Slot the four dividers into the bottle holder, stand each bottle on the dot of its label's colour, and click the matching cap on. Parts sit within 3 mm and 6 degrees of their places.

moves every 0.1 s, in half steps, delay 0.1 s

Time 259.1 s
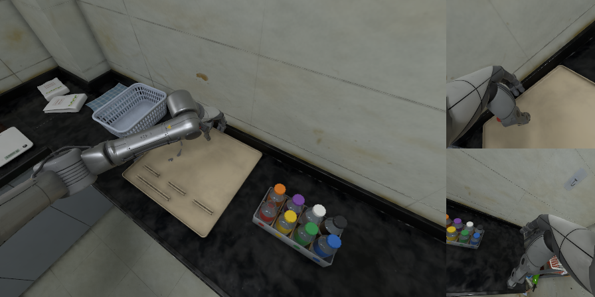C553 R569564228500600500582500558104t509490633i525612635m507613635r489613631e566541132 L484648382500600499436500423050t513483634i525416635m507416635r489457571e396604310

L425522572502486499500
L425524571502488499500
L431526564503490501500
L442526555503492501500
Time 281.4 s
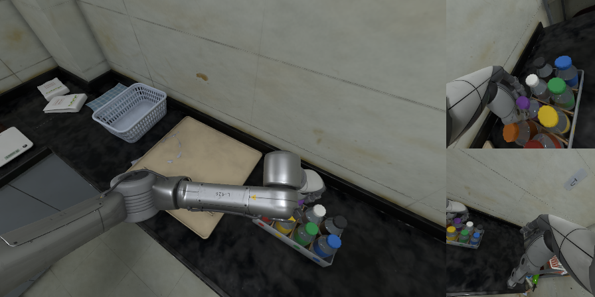C553 R569564228500600500582500558104t509490633i525612635m507613635r489613631e566541132 L555643306497600502404498471031t514476634i526431636m507427635r489454560e444607296

Lt500501500i500499500m500499500
Lt500503500i500497500m500497500
Lt499506500i500492500m500493500r500501503
Lt499508500i500486500m500490500r500502506
Lt498510500i500485500m500489500r500503507
L497494499t498510500i500487500m500489500r500501506
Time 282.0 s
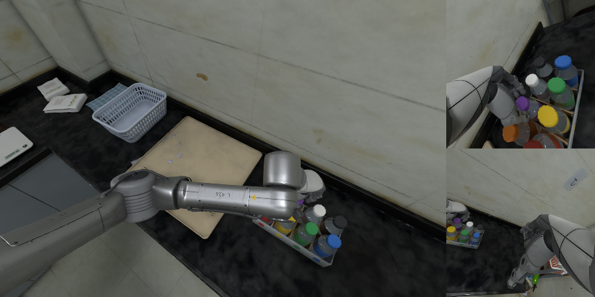C553 R569564228500600500582500558104t509490633i525612635m507613635r489613631e566541132 L555643306497600502404498472048t513483634i526419636m507418635r489455565e444607296

L497482499t498511500i500489500m500489500r500501505
L497468499t498511500i500489500m500489500r500500503
L497446499t498511500i500489500m500489500
L497426497t498510500i500489500m500489500e513464516
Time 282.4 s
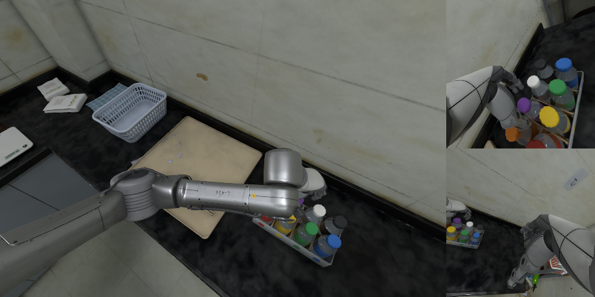C553 R569564228500600500582500558104t509490633i525612635m507613635r489613631e566541132 L555639306497600502404498471077t511497634i526403636m507404635r489457571e445605297

L489410494t498510499i500490500m500489500
L480404487t499507499i500490499m500490500
L470416479m500493500
L465436477
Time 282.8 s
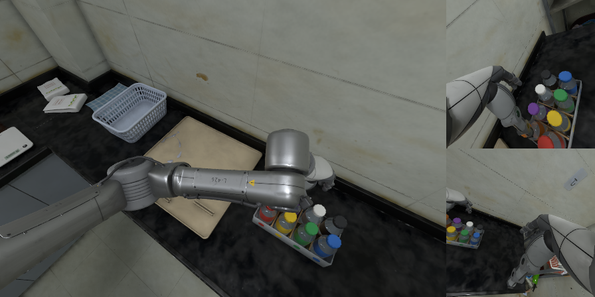C553 R569564228500600500582500558104t509490633i525612635m507613635r489613631e566541132 L552620304498600502404498471103t509510633i526389635m507390635r489457571e445598302

L470466479
L477490485
hold
hold
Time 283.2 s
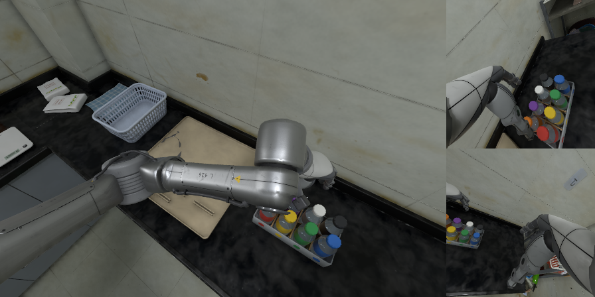C553 R569564228500600500582500558104t509490633i525612635m507613635r489613631e566541132 L547614301497600502404498471103t509510633i526388635m507388635r489457571e443598303

hold
hold
hold
hold
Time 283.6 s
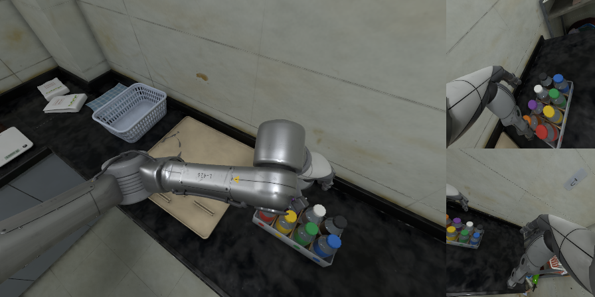C553 R569564228500600500582500558104t509490633i525612635m507613635r489613631e566541132 L547614301497600502404498471103t509510633i526388635m507388635r489457571e443598303

hold
hold
hold
hold
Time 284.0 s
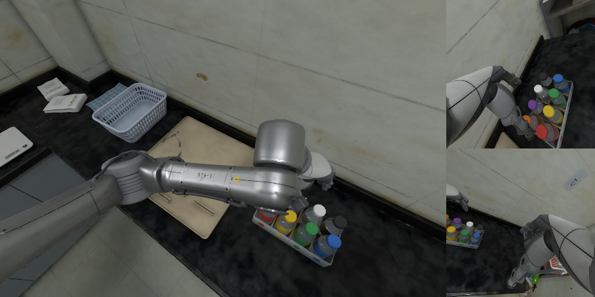C553 R569564228500600500582500558104t509490633i525612635m507613635r489613631e566541132 L547614301497600502404498471103t509510633i526388635m507388635r489457571e443598303

hold
hold
hold
hold
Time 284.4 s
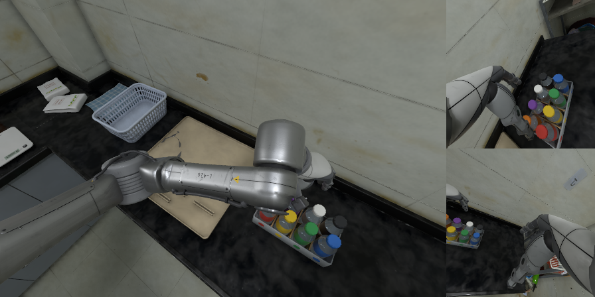C553 R569564228500600500582500558104t509490633i525612635m507613635r489613631e566541132 L547614301497600502404498471103t509510633i526388635m507388635r489457571e443598303

done
